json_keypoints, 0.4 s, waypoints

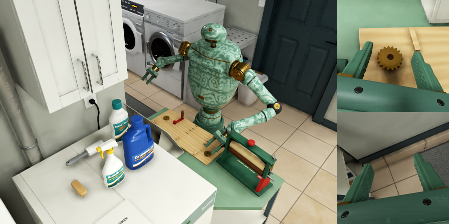R 239 -531 875, 74 -16 -65, -21 -98 1, 62. L 472 341 852, 79 -26 -55, -32 -95 0, 60. Base. Camera 1542 1003 2098, -57 -55 -61, -70 71 1
{"right": {"points": [150.4, -511.2, 953.3, 248.0, -490.8, 874.9, 230.8, -570.9, 875.5]}, "left": {"points": [376.8, 372.0, 918.6, 459.0, 302.5, 852.0, 484.4, 378.9, 852.2]}, "base": [0.0, 0.0, 0.000]}

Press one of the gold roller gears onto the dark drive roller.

{"right": {"points": [150.6, -510.9, 953.4, 248.2, -490.5, 875.1, 231.1, -570.6, 875.6]}, "left": {"points": [386.7, 368.6, 891.3, 468.9, 299.3, 824.6, 494.2, 375.6, 824.9]}, "base": [0.0, 0.1, 0.000]}
